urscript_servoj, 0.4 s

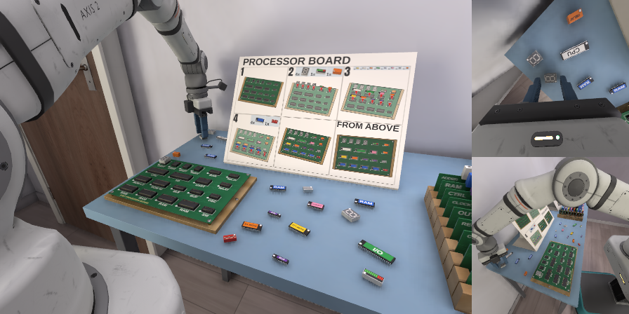R joints -5 64 59 1 58 54, 766 70 28, 0 1 -100, -76 -65 -1, 39. Torso joints 485. Base. Camera -12 -221 324, 88 20 -44, 19 -98 -6
servoj([-0.0952, 1.1137, 1.0215, 0.0130, 1.0048, 0.9511])
rq_move(164)
set_torso([0.485])
set_base([0.000, 0.000, 0.0000])

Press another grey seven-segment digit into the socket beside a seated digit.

servoj([-0.0943, 1.1282, 1.0200, 0.0132, 0.9923, 0.9500])
